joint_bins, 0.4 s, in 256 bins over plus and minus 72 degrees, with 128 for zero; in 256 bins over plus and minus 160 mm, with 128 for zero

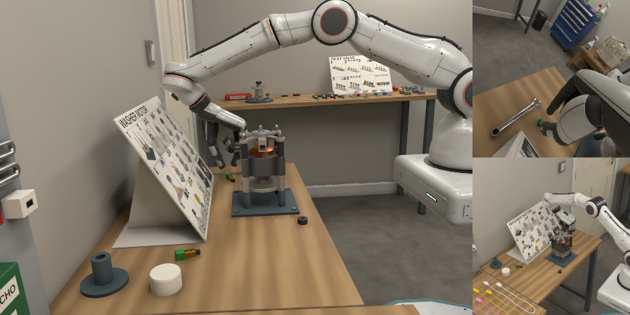R joints 11 55 56 -64 124 104, 646 -207 856, 0 0 -100, -91 -41 0, 6, tips 21 46 177, 22 86 178, 9 62 105, -14 57 94, -30 56 85. Torso joints 470. Base. Camera 599 871 1165, 2 -96 -27, -100 0 -6

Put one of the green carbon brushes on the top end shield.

128 129 128 129 127 129 12 128 128 128 128 128 128 128 128 128 128 128 128 128 128 128 128 128 128 128
